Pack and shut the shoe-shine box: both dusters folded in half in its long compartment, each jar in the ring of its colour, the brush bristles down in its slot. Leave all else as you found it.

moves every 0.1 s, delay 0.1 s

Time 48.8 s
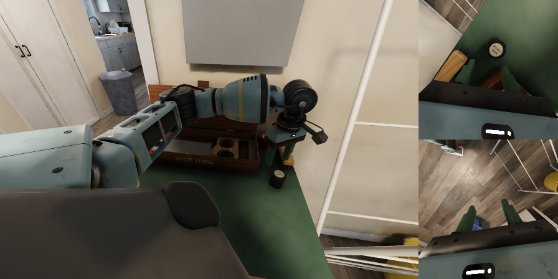C536 R596577200500600500564500577058e594542126 L560593349500600500407500464058e484549358 E561536

L501500483500511500500
L501500482500512500500
L500500485500509500500
L500500491500506500500
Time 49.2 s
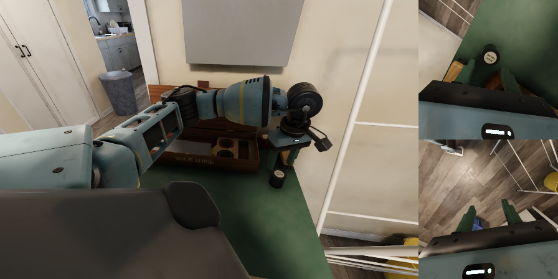C536 R596577200500600500564500577058e594542126 L560593342500600500403500477058e485549358 E561536

L500500497
hold
hold
L500509498
L500517496499500501500
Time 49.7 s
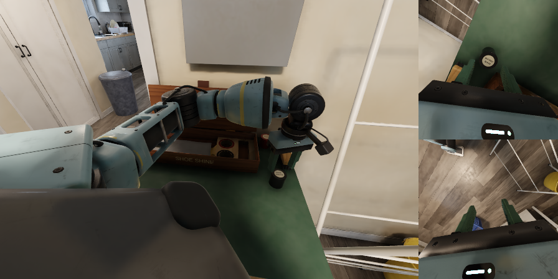C536 R596577200500600500564500577058e594542126 L560593341501600500402501481058e485550357 E561536

L501519497
L501518499
L500516499
L500513499
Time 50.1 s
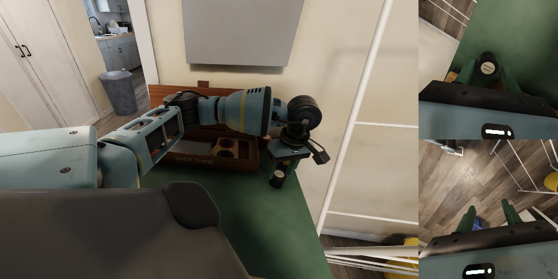C536 R596577200500600500564500577058e594542125 L560601340499600499402499481058e486553357 E561536

L500508500
L500503500
L500501500
L500500500500500500460
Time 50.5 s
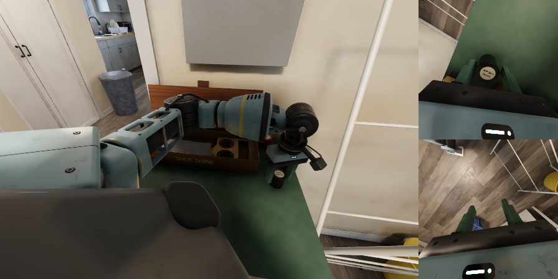C536 R596577200500600500564500577058e594542125 L560605339499600499402499481058e485555357 E561536

L500500500500500500460
L500500500500500500460
L500500500500500500460
L500500500500500500490
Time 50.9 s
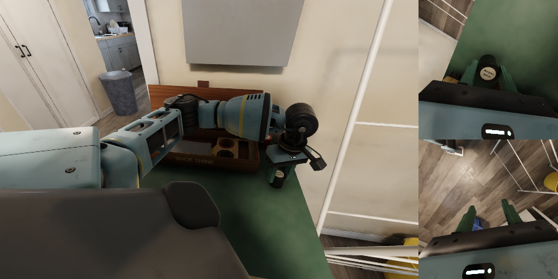C536 R596577200500600500564500577058e594542126 L561605339499600499402499481046e485555357 E561536

L500500500500500500490
L500500500500500500490
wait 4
L500486500
L500472500e502486501
L500463500e502482501
L497462502e500484501
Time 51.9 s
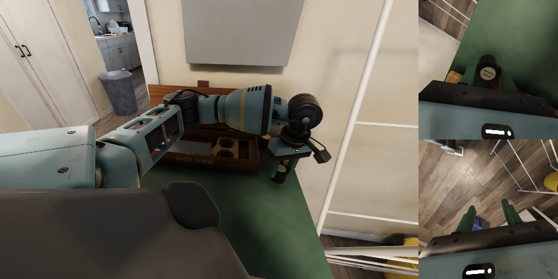C536 R596577200500600500564500577058e594542126 L560595340500600500402499481046e486550357 E561536

L487468509e489486504
L476479518
L466489525
L461496528
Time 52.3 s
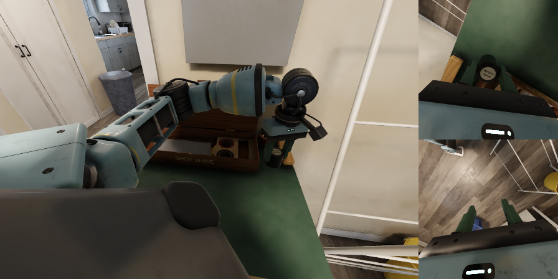C536 R596577200500600500564500577058e594542126 L553584345500600500402500481046e481546359 E561536

L459501529
L459500530
L459499530
L460501528
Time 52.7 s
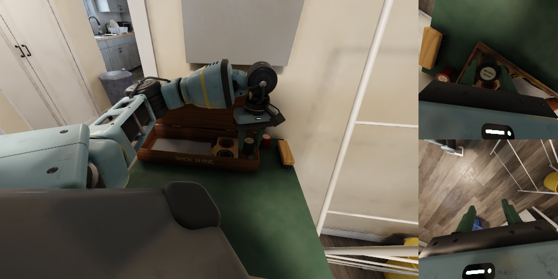C536 R596577200500600500564500577058e594542125 L533584360500600499402500481046e457545361 E561536

L464509525
L472516520
L484520512
L495520504
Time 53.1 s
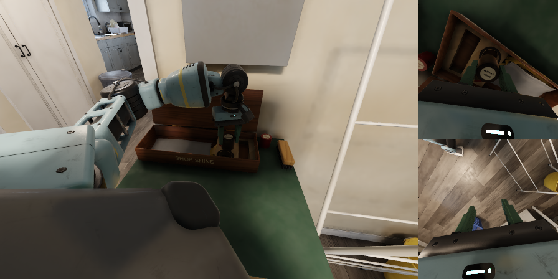C536 R596577200500600500564500577058e594542125 L521589368500600499402499481046e446546360 E561536

L500513500
L500506499
L500501500
hold
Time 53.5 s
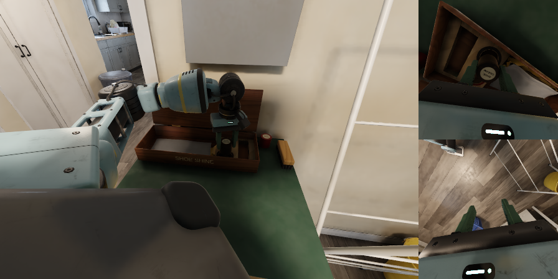C536 R596577200500600500564500577058e594542125 L520594369499600499402499481046e444547359 E561536

hold
hold
L500504496
L500510494501500499500
L499513496
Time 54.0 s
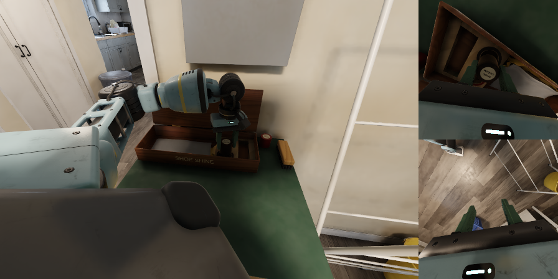C536 R596577200500600500564500577058e594542125 L520595368499600499402499481046e444547359 E561536

L499513499
L500513500
L500511500
L500507500
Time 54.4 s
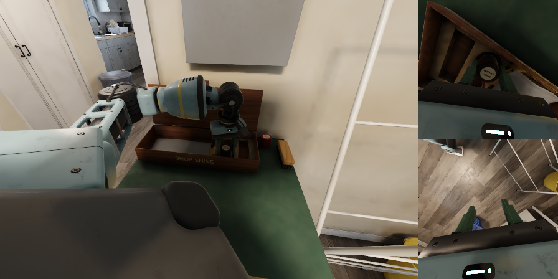C536 R596577200500600500564500577058e594542125 L520602367500600500402500481046e443548359 E561536

L500503500
hold
hold
L500500500500500500510
hold
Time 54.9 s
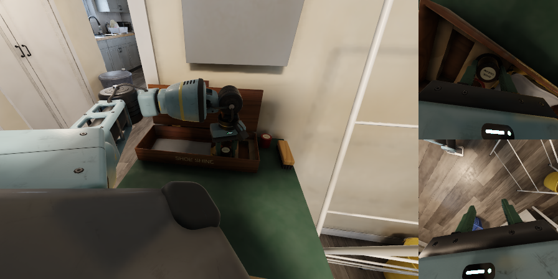C536 R596577200500600500564500577058e594542126 L520603367500600500402500481046e443549359 E561536

hold
hold
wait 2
L500485500
L502471501500499500503e503492501
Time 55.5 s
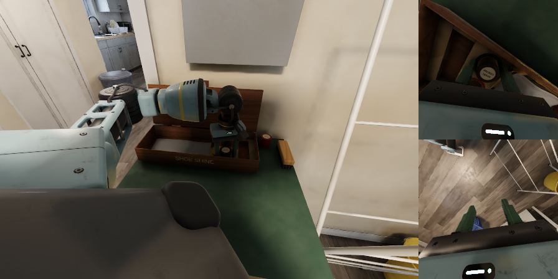C536 R596577200500600500564500577058e594542126 L520603367500600500402500481056e443549359 E561536

L512468506503496503500e519491504
L524473513507492506500e538495506
L537485522511488508500
L547495528514484510500
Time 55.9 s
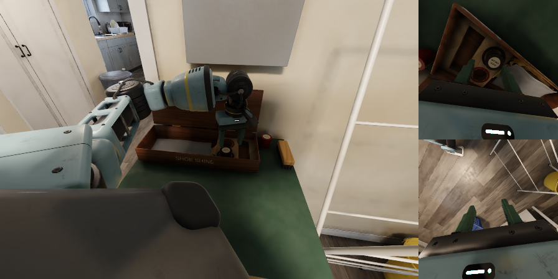C536 R596577200500600500564500577058e594542126 L526590370496600505403497474059e452546361 E561536

L551500529516483510500
L551500529518483509500
L545500526517486507500
L540501523516488505500
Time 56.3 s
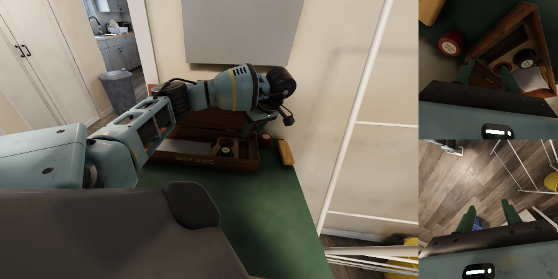C536 R596577200500600500564500577058e594542126 L549589384476593526415493447059e490545356 E561536

L534502521514490504500
L526504516511492503500
L517506511508495502500
L509504507
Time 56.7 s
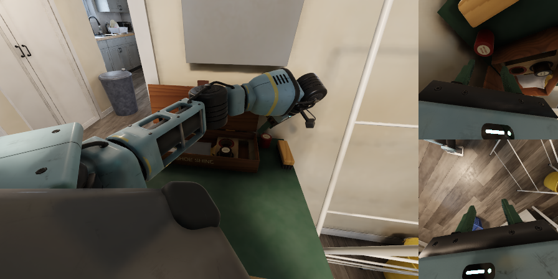C536 R596577200500600500564500577058e594542126 L562590391466587537424498435059e506545348 E561536

L503502503502500500500
hold
L500501500
hold
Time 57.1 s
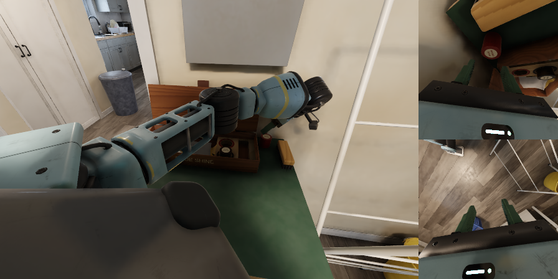C536 R596577200500600500564500577058e594542126 L564591392465585540425500434059e511545345 E561536

hold
L499510501
L499519501
L499521501499499500500
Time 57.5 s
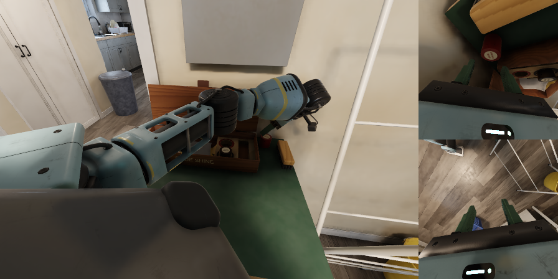C536 R596577200500600500564500577058e594542126 L564594393465585540425500434059e510546345 E561536

L500518500
L500516499
L500513500
L500508500
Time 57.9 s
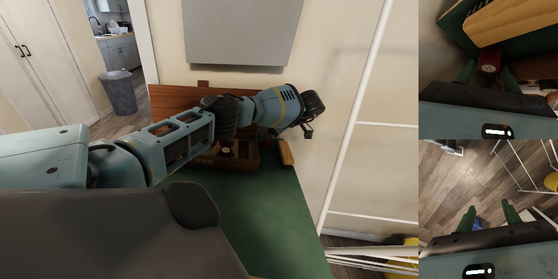C536 R596577200500600500564500577058e594542126 L564601393465585539425500434059e511550345 E561536

L500504500
hold
hold
L500500500500500500460
L500500500500500500460
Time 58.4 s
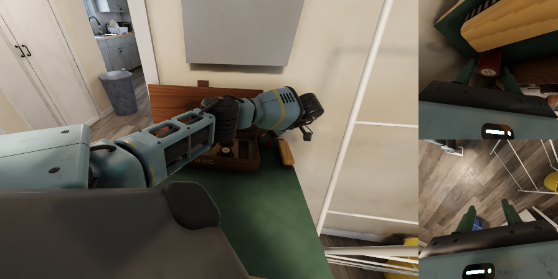C536 R596577200500600500564500577058e594542126 L564603393465585539425500434059e511551344 E561536

L500500500500500500460
L500500500500500500460
L500500500500500500490
L500500500500500500490
L500500500500500500490
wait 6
L500486498
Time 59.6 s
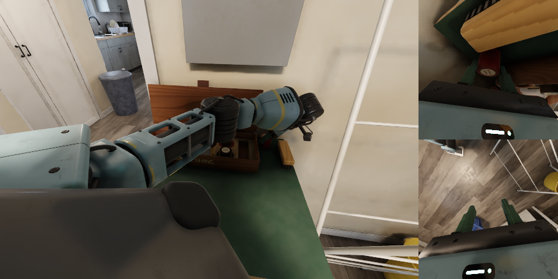C536 R596577200500600500564500577058e594542126 L564603393465585539425500434045e511551344 E561536

L499471495
L498462490
L495462486500501500500
L485470486500504500500e473483516
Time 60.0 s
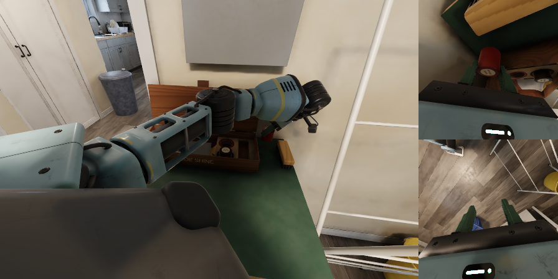C536 R596577200500600500564500577058e594542126 L563591389465585540425500434045e508546346 E561536

L473481487499506500500e460481521
L461490489499508500500e448481524
L453497491499510500500e441485522
L447502497499512500500e436494519
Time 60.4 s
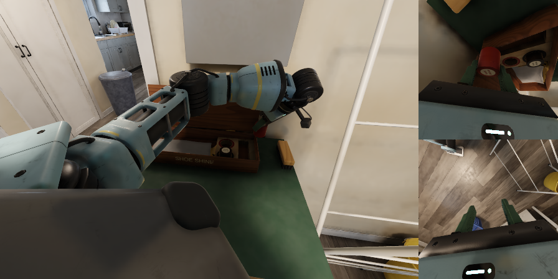C536 R596576200499600500564501577058e593541125 L549582384470585543418501443045e492537355 E561536

L447499504499513500500e436499513
L449507508499512501500e440506508
L456512510500511501500e447508503
L470519508501507501500e465507501
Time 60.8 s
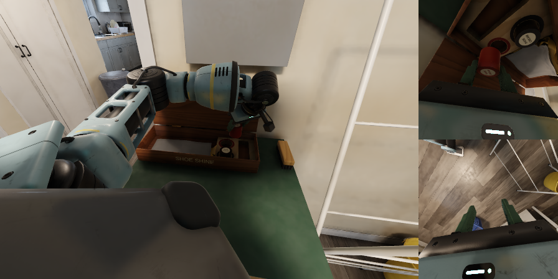C536 R596577200500600500564500577058e594542125 L527585386479585548409501459045e464538361 E561536

L487523504
L498518500
L501509500
hold
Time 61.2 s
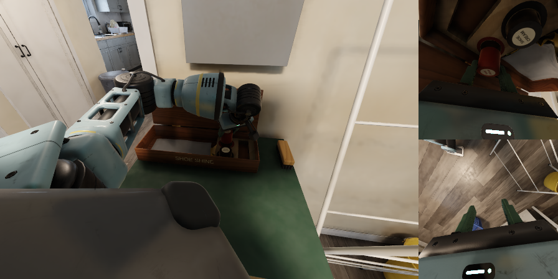C536 R596577200500600500564500577058e593542125 L522593388480585549407500463045e455540361 E561536

L500500500
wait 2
L500500499
L501505499
L502510498500501500500
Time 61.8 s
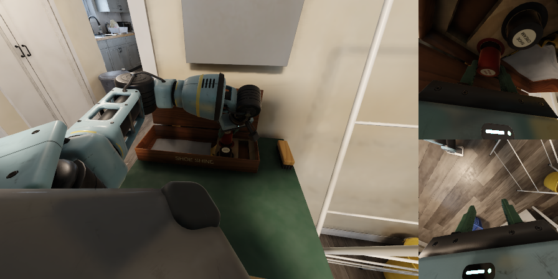C536 R596577200500600500564500577058e594542125 L522593388480585549407500463045e455541361 E561536

L501512499
L500512499
L499512500
L500510500
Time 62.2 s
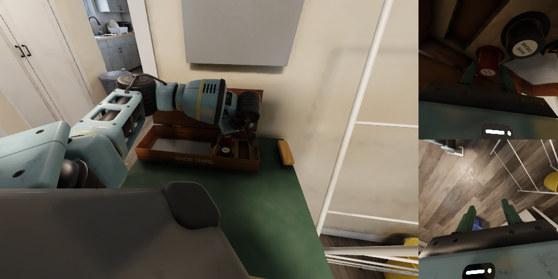C536 R596577200500600500564500577058e594542125 L522599387481585550407500464045e456542361 E561536

L500507500
hold
hold
L500500500500500500511
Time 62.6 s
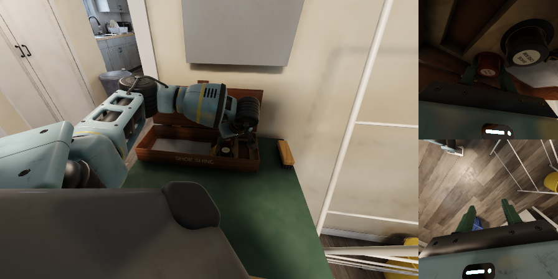C536 R596577200500600500564500577058e594542126 L522601387481585549407500464045e456543361 E561536

hold
hold
hold
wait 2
L500486500
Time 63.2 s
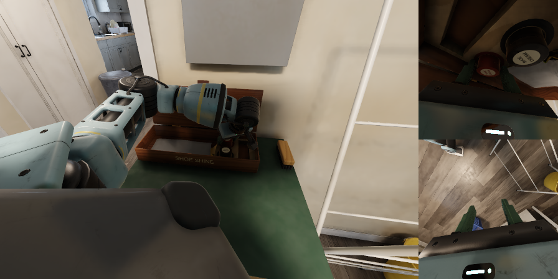C536 R596577200500600500564500577058e594542126 L522601387481585549407500464056e456543361 E561536

L502473499499500500496
L513471496495503500500
L527476493492506500500
L541486489488509500500
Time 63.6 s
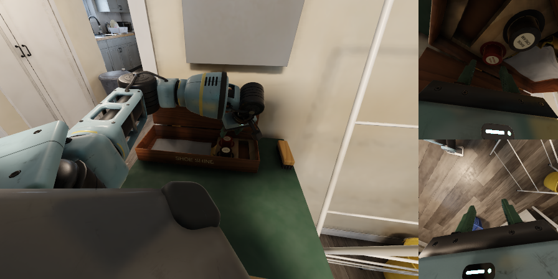C536 R596577200500600500564500577058e594542126 L528590386483588544405498468052e460540361 E561536

L549496487485512500500
L552500486484514500500
L553500486485514499500e543494492
L553500486485514497500e545496490
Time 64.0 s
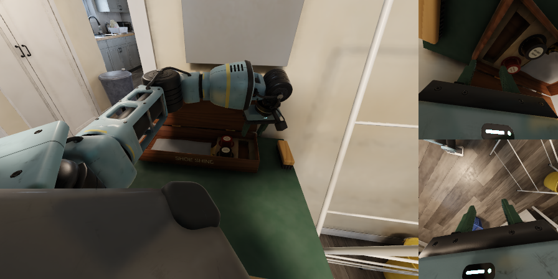C536 R596577200500600500564500577058e594542126 L548589380489596527401493486052e474539360 E561536

L553500486485514497500
L551500486486514496500
L548500487487513495500
L533507491491509497500
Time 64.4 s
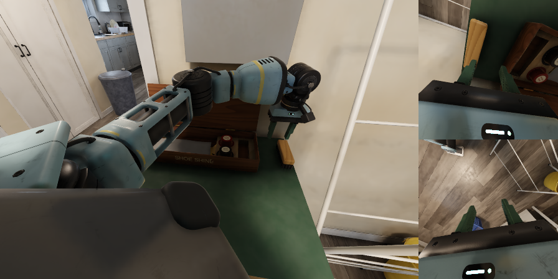C536 R596576200500600500564500577058e594541126 L571588374498600506400497509052e494537354 E561536

L517512496496505498500
L507509500
L502504500
L500501500500500500500
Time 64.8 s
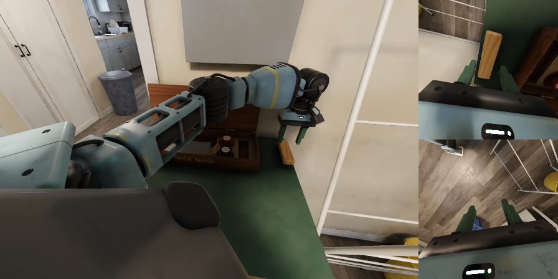C536 R596576200500600500564500577058e594541125 L578592372500600500401500516052e504540349 E561536

hold
hold
hold
L500509500
L501518500
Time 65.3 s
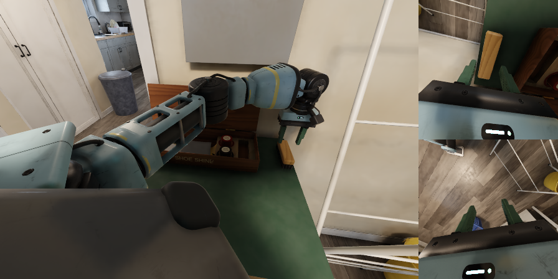C536 R596576200500600500564500577058e594541126 L578592372500600500401500516052e504540349 E561536

L500521500
L500519500
L500517500
L500514500
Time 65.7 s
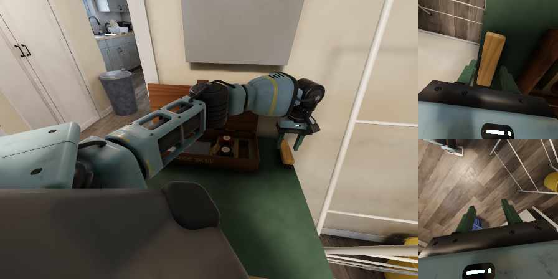C536 R596576200500600500564500577058e594541125 L578600372500600500401500516052e504544349 E561536

L500508500
L500503500
hold
L500500500500500500460
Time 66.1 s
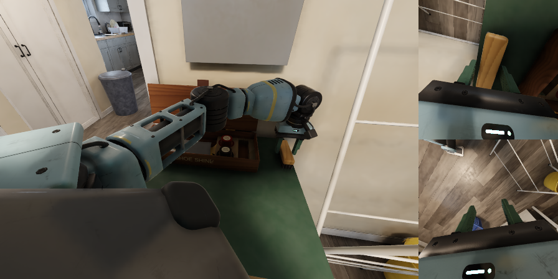C536 R596576200500600500564500577058e594541126 L578604372500600500401500516052e504546349 E561536

L500500501500500500460
L500500500500500500460
L500500500500500500462
hold
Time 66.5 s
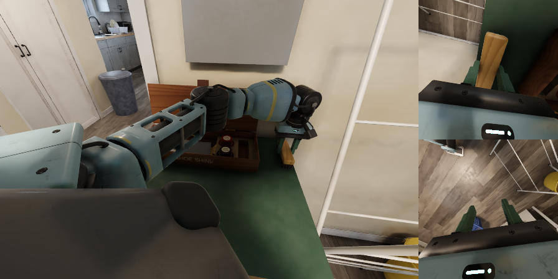C536 R596576200500600500564500577058e594541126 L578604372500600500401500516037e504546349 E561536

L500500500
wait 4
L500486500
L500472500
L500462500
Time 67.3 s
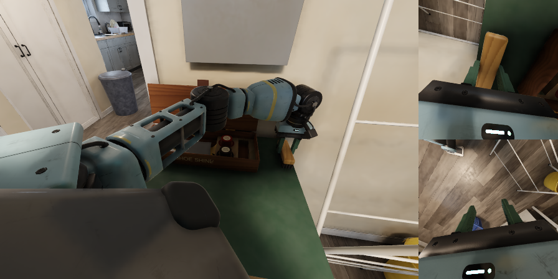C536 R596576200500600500564500577058e594541125 L578602372500600500401500516037e504545349 E561536

L496462500
L483469501
L467480502
L456490503
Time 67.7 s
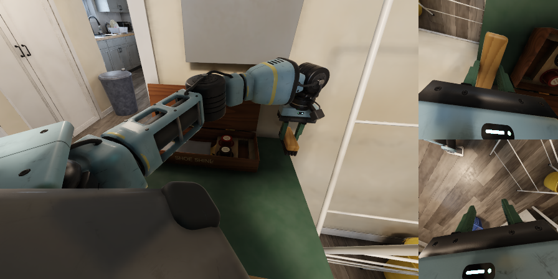C536 R596576200500600500564500577058e593541126 L575587372500600500401500516037e501538351 E561536

L450497504
L448500504
L450502503e449499511
L455508502e455501507
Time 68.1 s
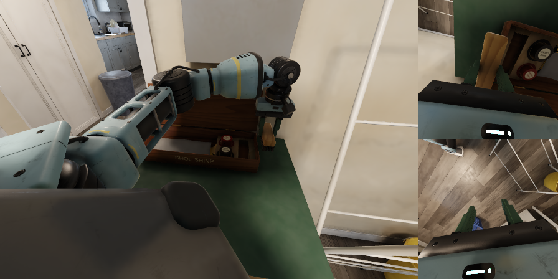C536 R596576200500600500564500577058e594541125 L554584374500600501401500516037e478538359 E561536

L462515502
L477521502
L493521501
L500515500
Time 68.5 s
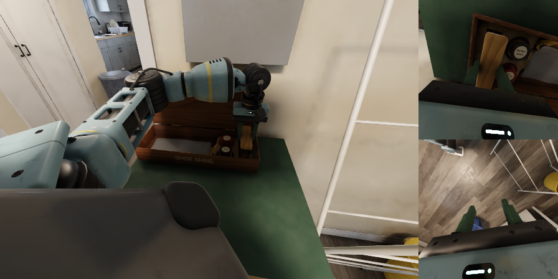C536 R596576200500600500564500577058e594541125 L538591375500600500401500516037e462541361 E561536

hold
L500500500
hold
hold
hold
